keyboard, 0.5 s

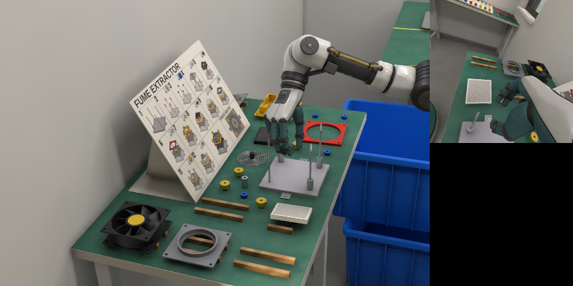R 143 759 1268, 16 96 -21, -69 -4 -72, 32, tips 15 23 125, 24 70 126, 7 71 126, -10 40 66, -21 39 60. Base. Camera 893, -3 50 86, 100 6 0

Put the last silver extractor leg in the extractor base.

> a89 r13 w25 i7 e13 j4
